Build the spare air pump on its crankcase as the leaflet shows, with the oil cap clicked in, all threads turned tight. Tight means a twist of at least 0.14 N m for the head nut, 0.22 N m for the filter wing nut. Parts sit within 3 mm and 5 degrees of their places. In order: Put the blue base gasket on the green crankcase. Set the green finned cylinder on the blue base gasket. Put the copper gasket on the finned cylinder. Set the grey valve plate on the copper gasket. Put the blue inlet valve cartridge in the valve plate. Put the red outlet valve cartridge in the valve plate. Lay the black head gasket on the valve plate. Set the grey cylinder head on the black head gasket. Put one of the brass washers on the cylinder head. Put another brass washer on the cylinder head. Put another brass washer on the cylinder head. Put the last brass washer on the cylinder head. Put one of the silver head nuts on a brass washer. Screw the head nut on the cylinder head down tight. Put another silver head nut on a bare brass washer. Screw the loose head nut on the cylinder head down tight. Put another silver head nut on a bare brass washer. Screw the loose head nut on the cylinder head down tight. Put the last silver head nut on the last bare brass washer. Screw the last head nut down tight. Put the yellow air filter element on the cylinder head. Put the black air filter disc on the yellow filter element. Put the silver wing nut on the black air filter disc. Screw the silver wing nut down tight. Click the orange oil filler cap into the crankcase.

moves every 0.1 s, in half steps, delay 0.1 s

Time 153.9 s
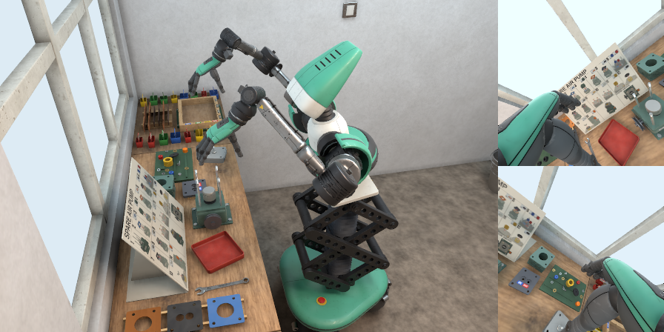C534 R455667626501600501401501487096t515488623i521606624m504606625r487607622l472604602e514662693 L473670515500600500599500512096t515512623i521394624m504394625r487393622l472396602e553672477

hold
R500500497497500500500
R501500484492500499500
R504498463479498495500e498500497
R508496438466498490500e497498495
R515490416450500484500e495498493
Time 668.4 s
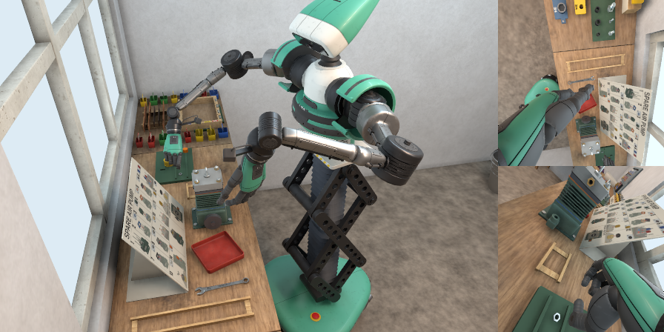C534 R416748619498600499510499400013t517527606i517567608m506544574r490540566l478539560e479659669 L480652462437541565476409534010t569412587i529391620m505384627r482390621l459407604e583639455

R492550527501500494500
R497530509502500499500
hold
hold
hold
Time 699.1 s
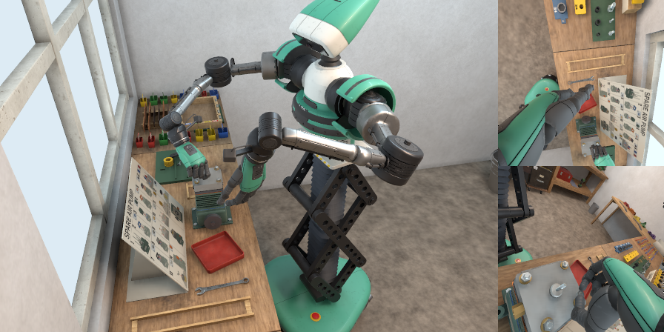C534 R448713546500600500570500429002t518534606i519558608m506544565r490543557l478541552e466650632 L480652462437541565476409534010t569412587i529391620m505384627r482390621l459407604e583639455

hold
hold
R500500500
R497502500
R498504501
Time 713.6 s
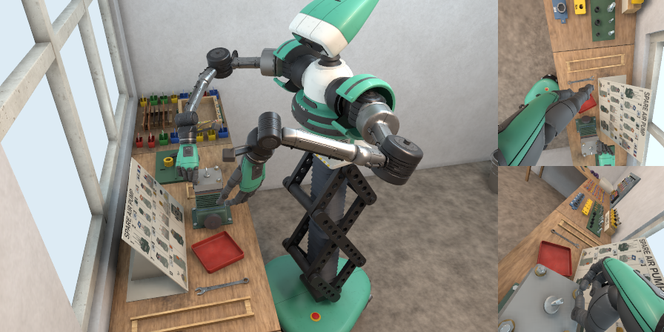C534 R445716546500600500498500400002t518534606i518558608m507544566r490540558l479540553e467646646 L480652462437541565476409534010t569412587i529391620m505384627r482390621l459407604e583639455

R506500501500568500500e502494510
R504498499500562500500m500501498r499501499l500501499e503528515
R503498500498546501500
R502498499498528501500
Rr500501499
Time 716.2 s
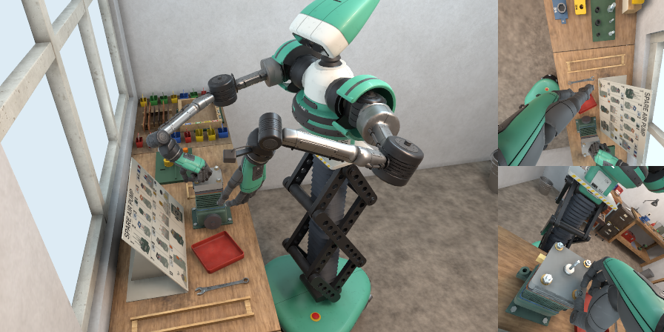C534 R447716545501600500600499505009t517530606i518564608m506543574r490540566l478539559e471656603 L480652461437541565476409534010t569412587i529391620m505384627r482390621l459407604e583639455

hold
Rt500503500i500496500
R500498500498502501500t500505500i500494500
R500498500498506501500
R498500501500514500500i501494500
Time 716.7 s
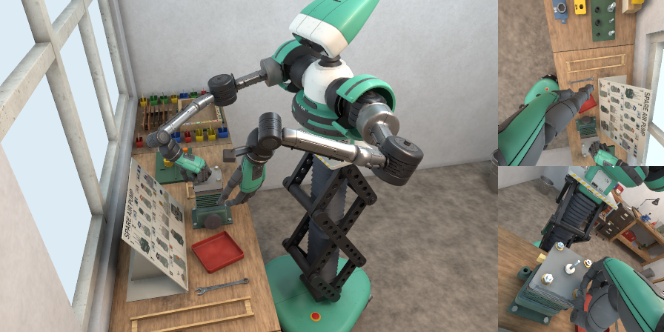C534 R447716545500600500600500504004t517533607i518560608m506543574r490540566l478539559e471656605 L480652461437541565476409534010t569412587i529391620m505384627r482390621l459407604e583639455

R498500501500528500500t500497500i501494500e489500527
R498500501500546500500t500499499i500498498
R498500501500570500500t501504497i501495496m500500498r500500499l501500499
R497500502500590500500t501509496i502491494m500500497r500500497l501500497e483504605
R495498503500600500500t502510495i502491495m500500497
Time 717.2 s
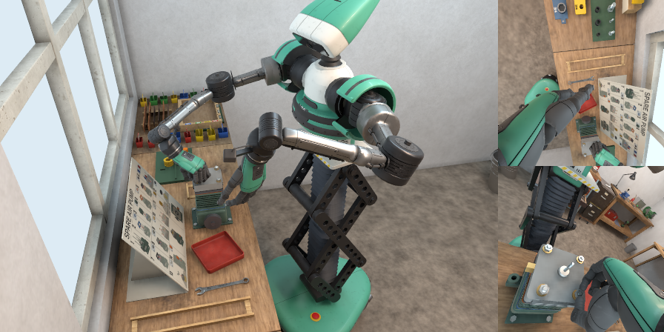C534 R447716544500600500595500470003t517532606i518557607m506543574r490540565l479539559e468657615 L480652461437541565476409534010t569412587i529391620m505384627r482390621l459407604e583639455

R498500504500602500500t501511495i502489495m500500497r500500497
R498500504498602501500m500500497r500500497l501500498e502490601
R501500504498600501500i501489494m500500497l501500498
R501500504497592500500m500500497r500500497l500500498e508468570
R502500503497584500500m500500497r500501497l500500498
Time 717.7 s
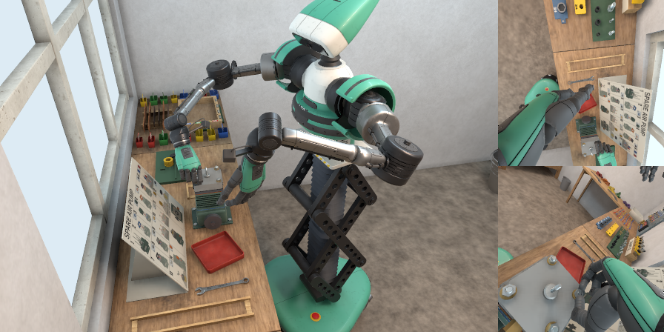C534 R446716545500600501526501403002t517533607i518557608m506544568r490540561l479539555e468653645 L480652462437541565476409534010t569412587i529391620m505384627r482390621l459407604e583639455

R502500503500580500500
R504500502500576500500m500500497r500501498l500501498e504488519
R504500502500574500500e506522515
R503498500498558501500
R503498500498538501500m500501498r499501499l500501499
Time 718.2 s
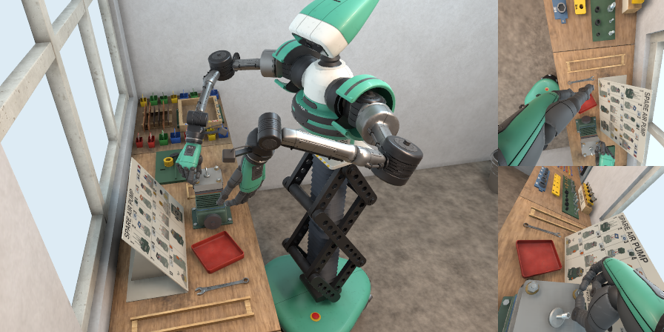C534 R446716546501600500457501410002t517534607i518557608m506544564r490541557l479540552e469652650 L480652462437541565476409534010t569412587i529391620m505384627r482390621l459407604e583640455

R503498500498520501500
hold
Rm500501500r500502499l500501499
hold
Rt502509495i502490495
R503498498501496502500t501504498i501496498r500499500
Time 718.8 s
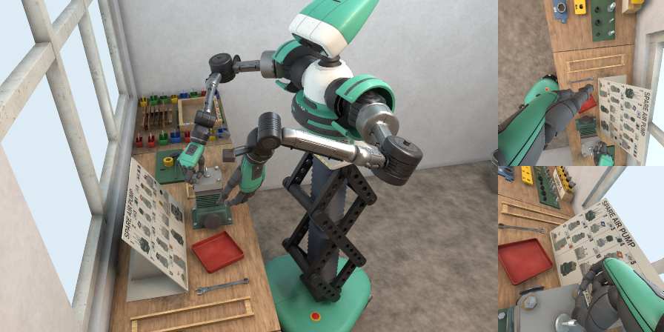C534 R446716546500600499446499416003t517534607i518557608m506545563r490543556l478542551e469653650 L480652462437541565476409534010t569412587i529391620m505384627r482390621l459407604e583640455

R503498498501490502500t500499500i500501500m500499500l500499501
R503500498502468499500
R502500499502442499500t500498500i500502500
R500500497500426500500t500497501i499503500
R499500498498422501500t500495500i499505499r500500501
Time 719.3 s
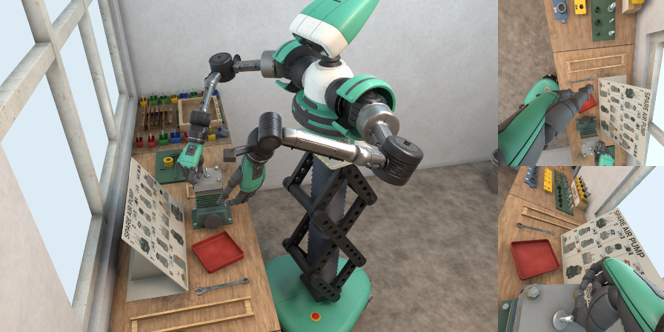C534 R446716546501600500467501405004t517533606i518559609m506544563r490542556l478541551e469652650 L480652462437541565476409534010t569412587i529391620m505384627r482390621l459407604e583640455

R500500500500420500500t500498500i499505499m500499505r500499504l501498502e494512470
R502500499500418500500m500500506l501498503
R502498496500406500500i500501500m500501507r500499507l501499505e490518434
R503502498500392500500m500500506
R502500496499384498500t501500500m500499505r500500504l500500502
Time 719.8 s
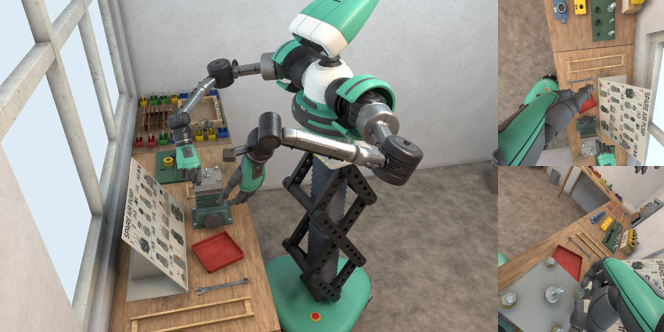C534 R446717545500600501542501409010t517529607i518564608m506544569r490541561l478539555e467656640 L480652462437541565476409534010t569412587i529391620m505384627r482390621l459407604e583640455

R503500498499382498500r500500502l500500502e505500375
R504500499500382500500m500500502r500500502
R503498500501388502500
R503498500503426500500l501500502
hold
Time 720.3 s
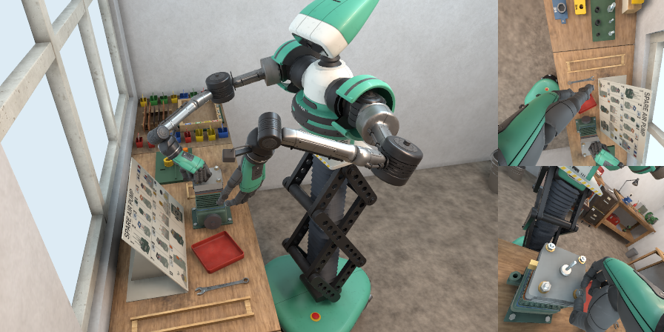C534 R447716545501600499600499492010t518529607i518564608m506543574r490540566l478539558e469657608 L480652461437541565476409534010t569412587i529391620m505384627r482390621l459407604e583640455

R498500504501494502500
hold
R498500501501500502500
Rt500502500i500498500
R502500499t500505500i501495500
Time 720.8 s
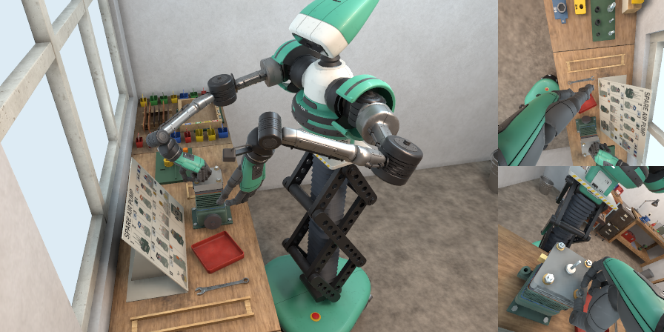C534 R446716545500600500600500505010t518529607i518564608m506543574r490540566l479539560e471656604 L480652462437541565476409534010t569412587i529391620m505384627r482390621l459407604e583640455

R502500499500502500500
R500500500500506500500i501495500
R500500503500512500500t500497500i500495500
R500498503500526500500i500499500e490498531
R498500501500544500500t500502498i500497498m500500499r500500499l500500499
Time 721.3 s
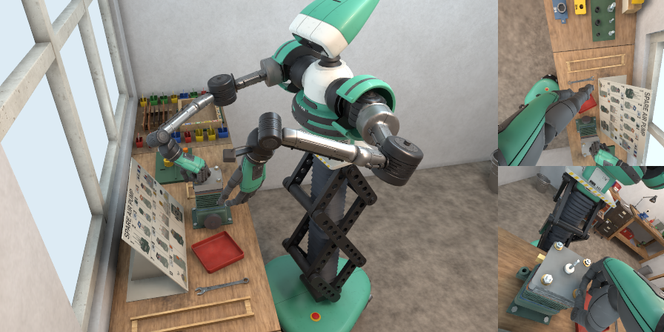C534 R447716545500600500600500498004t518532607i518558609m506543574r490540566l479539560e470656607 L480652462437541565476409534010t569412587i529391620m505384627r482390621l459407604e583639455

R497500500500568500500t500508496i501493495m500500497r500500497l500500497
R497500502500588500500t501511495i502490494e483504605
R497498502500598500500m500500497r500500497l501500497
R498498504500602500500t501511495i502489495m500500497r500500497l501501498
R498498504498602501500m500500497l501501498e502490604
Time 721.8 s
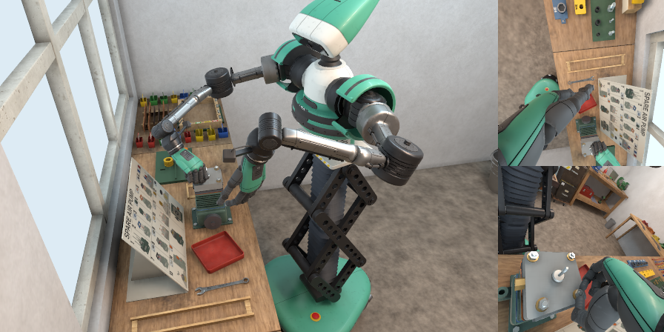C534 R446717545500600501580501440003t517533606i519558607m506544571r490540563l479539557e467657626 L480652461437541565476409534010t569412587i529391620m505384627r482390621l459407604e583639455

R500498503498600501500t502510495m500500497r500500497l500500498
R501500504498594501500m500500497l500500498
R501500504498586501500m500500497r500500497l500500498e507464551
R502500503499580498500
R504500502499576498500m500500497r500501498l500501498e504486519
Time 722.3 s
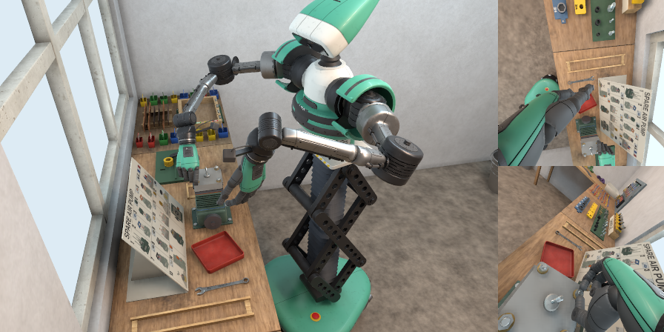C534 R445716545500600500497500400002t517533607i518558608m506544566r490540559l479540553e468650648 L480652462437541565476409534010t569412587i529391620m505384627r482390621l459407604e583639455

R504500502500574500500e506518515
R504498502498560501500
R503498500498540501500m500501499r499501499l500501499
R503498500501522502500
R502498499501508502500
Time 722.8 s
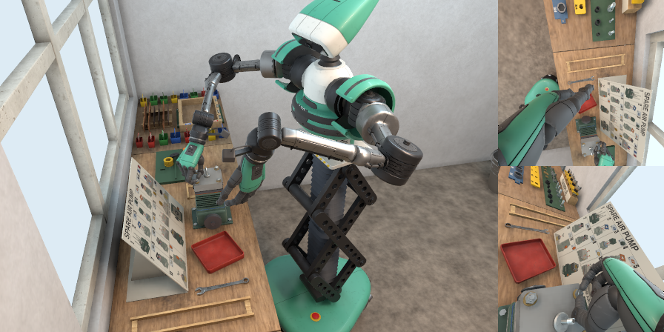C534 R446716546501600499448500415003t517533607i518558608m506544563r490541557l478542551e469652650 L480652462437541565476409534010t569412587i529391620m505384627r482390621l459407604e583639455

Rt502510494i502489493m500501500r500501499
hold
Rt502509495i502490494
R503498498500496500500t501504498i501495498
R503498498500492500500t499500500i500501500m500499500r500499500
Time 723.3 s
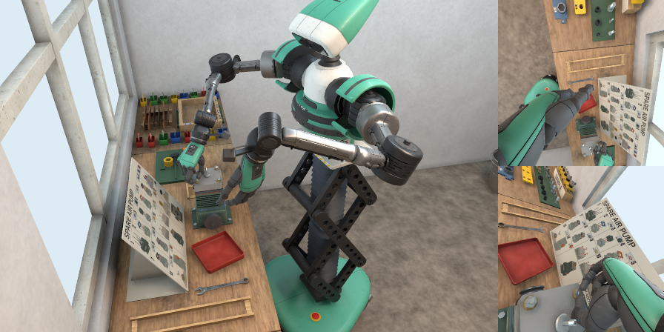C534 R446716546500600500446500416003t517533607i518558608m506545563r490542556l478542551e469653650 L480652462437541565476409534010t569412587i529391620m505384627r482390621l459407604e583639455

R503500498500472500500t500499500
R503502498503444500500t500498500i500502500
R500502497501426502500t501497500i500503500
R499500498500420500500t500495501i499504500
R499498498499418498500t500496500e494514470
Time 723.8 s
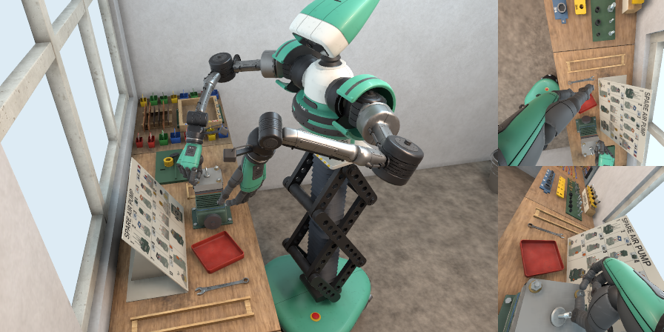C534 R446717546500600501480501402006t517531607i518560609m506544563r490541556l478542551e469652649 L480652462437541565476409534010t569412587i529391620m505384627r482390621l459407604e583639455

R500498497499416498500t500499500i499503500m500499504r500499502l500499503
R500500497500404500500t500501499i500502499m500499507r500499506e492518435
R503502498500392500500m500499509r500499505l501498506
R503498498499384498500m500500506l500499503
R504500499499382498500m500501504r500500502l500500503e505500375
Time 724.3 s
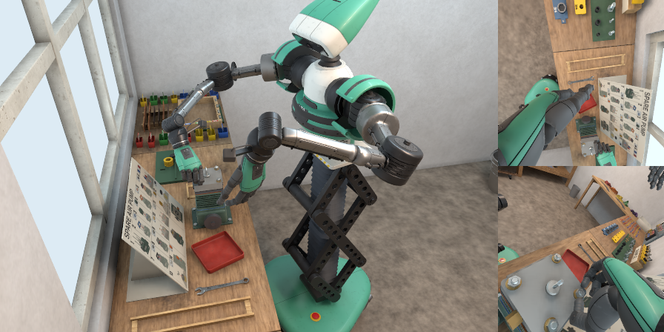C534 R446717545500600501560501420010t517529606i518564608m506543569r490540561l478540554e467657635 L480652462437541565476409534010t569412587i529391620m505384627r482390621l459407604e583640455

R504500499500382500500r500500502l500500502
R503500500501388502500m500500502r500500502
R503498500501426502500r500500502
Rr500500502l500500501
Rr500500502
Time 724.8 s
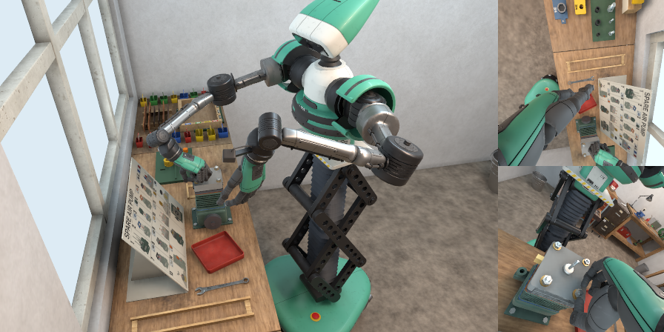C534 R447716544501600499600499502010t517529606i518565608m506543574r490540564l478540558e471656605 L480652461437541565476409534010t569412587i529391620m505384627r482390621l459407604e583639455

hold
hold
Rl501499501
Rt500505500i500495500
hold
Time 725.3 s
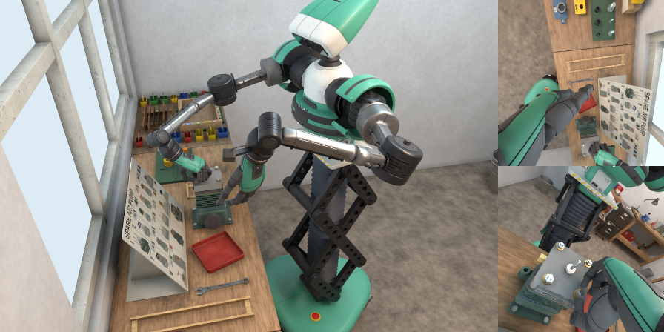C534 R446716545500600500600500504010t517529606i518565608m506543574r490540566l478540559e471656604 L480652462437541565476409534010t569412587i529391620m505384627r482390621l459407604e583639455

R500500500500504500500i501495500
R500500500500508500500i501495500
R501500502500518500500t501497500i501495500
R498500501500534500500t501499499i500498499
R497500502500556500500t501504497i501496496m500500498r500501498l500500498e483502563
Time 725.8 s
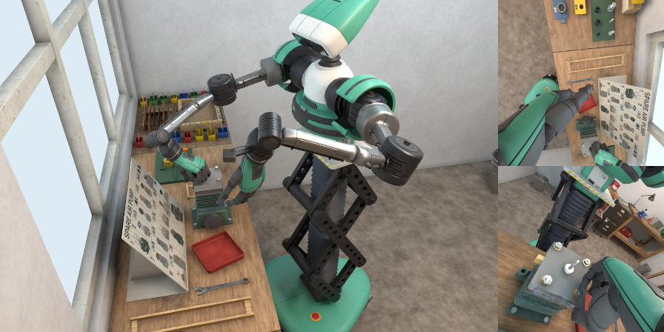C534 R447716545500600500600500494004t517532606i519558609m506543574r490540566l479539560e470657608 L480652461437541565476409534010t569412587i529391620m505384627r482390621l459407604e583639455

R497500502500578500500t501510496i501493495m500500497r500500497
R497500502500594500500t501510496i501492496m500500497l501500497
R498500504500600500500t502511496i502490496m500500497r500500497e492498615
R499500506500602500500m500500497r500500497l501501497
R501500504498602501500t503510495m500500497r500500497
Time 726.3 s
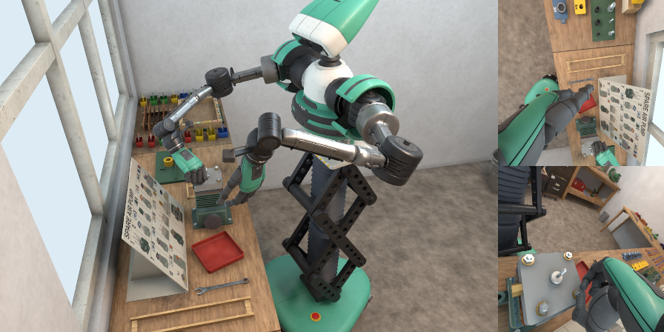C534 R446716545500600501574501432001t516534606i519557607m507543571r490540563l479539557e467657629 L480652462437541565476409534010t569412587i529391620m505384627r482390621l459407604e583639455

R501502504498598501500i501490495m500500497r500500497l500500498e508478582
R503502505497588500500m500500497r500500497l500500498
R505500504497582500500
R505502504500578500500m500500497r500501498l500501498
R507502503500576500500e504498517
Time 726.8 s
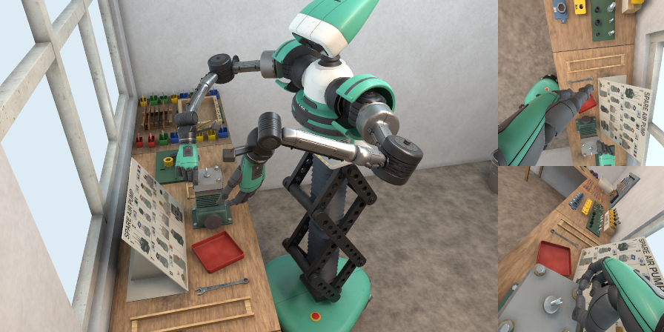C534 R445716546500600500497500400001t517534606i520557608m507543566r490540558l479540553e468651648 L480652462437541565476409534010t569412587i529391620m505384627r482390621l459407604e583639455

R506502501500568500500e505526511
R504500499498550501500m500501498r499501499l500501499
R504500499498530501500
R503500498500514500500
Rm500501500r500501499
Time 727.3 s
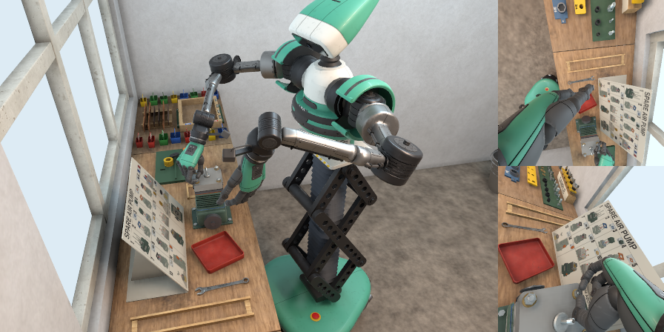C534 R445716546500600499447500415002t517534606i520557608m507544563r490542557l478541551e469653650 L480652462437541565476409534010t569412587i529391620m505384627r482390621l459407604e583640455

hold
hold
R505500497500496500500t502507497i500493496
R505500497500488500500t501502499i500498499
R505502497501462502500t500499500i500501500e499488498
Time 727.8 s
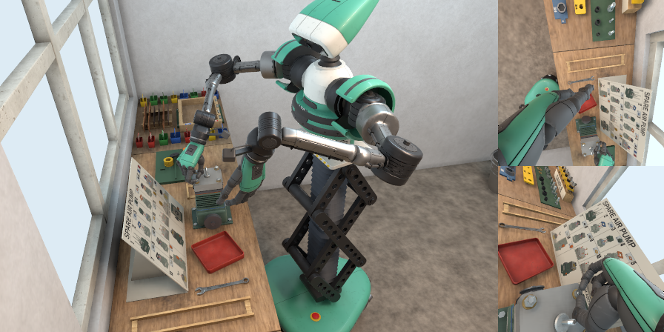C534 R446716546501600499449500414002t516534606i519557608m507545563r490542556l478541551e469653650 L480652462437541565476409534010t569412587i529391620m505384627r482390621l459407604e583640455

R505502497501436502500t500498500i500502500
R502502496500424500500t500497500i500502500
R499502498500420500500t500497501i500502500
R499500498500418500500t501495500i500505500m500499503r500499502l500499501e493516466
R499500498500412500500i499505500m500499506r500497503l501497503
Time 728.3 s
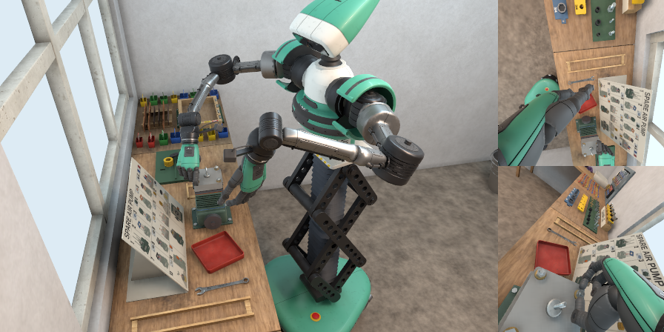C534 R446717545500600501513501401008t516530607i519561608m507545563r490542556l478541551e468654646 L480652462437541565476409534010t569412587i529391620m505384627r482390621l459407604e583639455

R500500497500400500500t501499500r500499506l500498505
R503500498499388498500m500500506r500499504l500499503e492516401
R505498497499384498500t500502500i499500499m500500505r500500503l500500502
R503498498500382500500m500500505r500500502l501500502
R503500498500382500500r500500502
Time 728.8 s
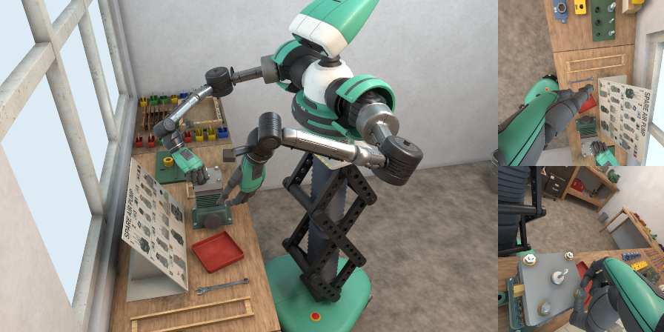C534 R446717545500600500586499448010t517529606i518564608m507544572r490540562l478539556e467658627 L480652462437541565476409534010t569412587i529391620m505384627r482390621l459407604e583640455

R503500500501398502500r500500502
R503498500501440502500r500500502l500500502
R500498503r500500502
Rr500500502l500500502e500492493
hold
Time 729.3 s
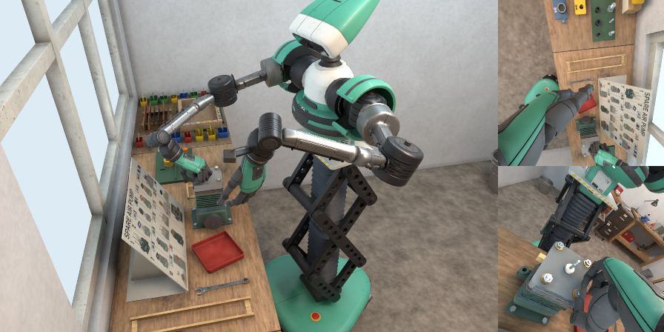C534 R447717545501600499600499505009t517530606i518564607m507544574r490540565l478539559e471656604 L480652462437541565476409534010t569412587i529391620m505384627r482390621l459407604e583639455

hold
hold
Rt500504500i500497500
R500500500501502502500t500505500i500496500
R500500500500506500500i500496500
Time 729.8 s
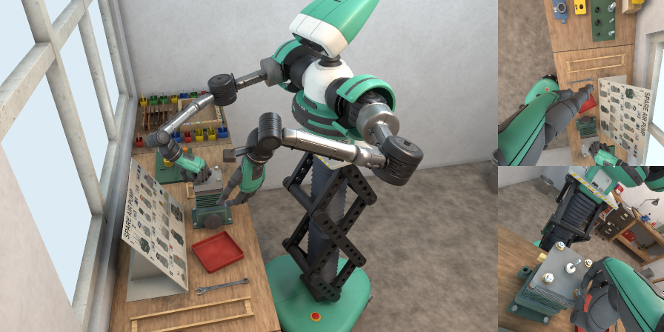C534 R447717545500600500600500504006t517533606i518562607m507544574r490540566l479539560e471656604 L480652461437541565476409534010t569412587i529391620m505384627r482390621l459407604e583639455

R501498502500512500500t500501500i500495500
R501498502500528500500t500497500i500495500
R498500501500546500500i500495500
R498500501500570500500t501500500i500500499e481504581
R497498502500590500500t501505498i501497498m500500499r500500499l500500499
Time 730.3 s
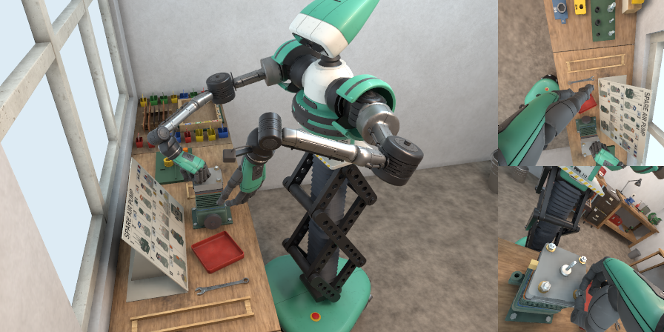C534 R447717545500600500597500478005t517531606i518557608m507544574r490540566l479539560e469657610 L480652461437541565476409534010t569412587i529391620m505384627r482390621l459407604e583639455

R495498503500600500500t501509496i501493496m500500497r500500497l501500497
R497498502498602501500t501511495i502490495e497496612
R498500504498600501500m500500497r500500497l501501497
R500500503498600501500i502489494m500500497r500500497l501501497
R500500503497592500500t502510495m500500497r500500497e507474566
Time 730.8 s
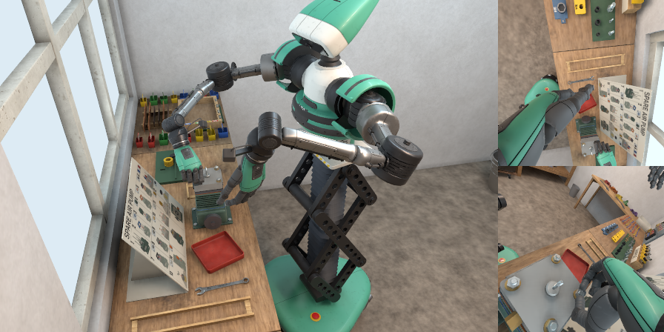C534 R446717545500600501534501406003t517533606i518558608m507544570r490540562l479540556e467655642 L480652462437541565476409534010t569412587i529391620m505384627r482390621l459407604e583639455

R500500503497584500500m500500497r500500497l500500498
R501500502500580500500m500500497r500500497l500500498
R502500503500578500500e504486519
R504500502500574500500m500500497r500501498l500501498e506524513
R503498500498558501500
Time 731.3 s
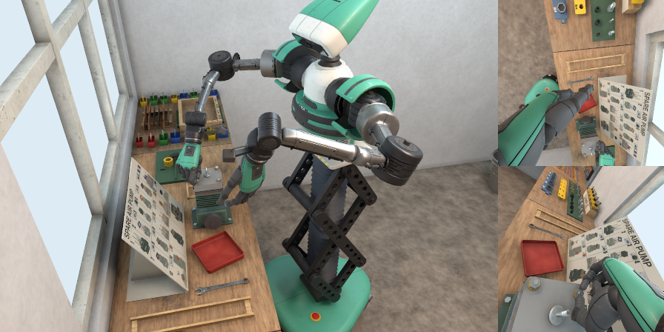C534 R446717546501600500462501407003t517533606i518558608m507544566r491540558l479540553e469652650 L480652461437541565476409534010t569412587i529391620m505384627r482390621l459407604e583640455

R501498502498538501500
R502498499501518502500m500501498r499501499l500501499
R502498499501506502500
hold
Rr500501499
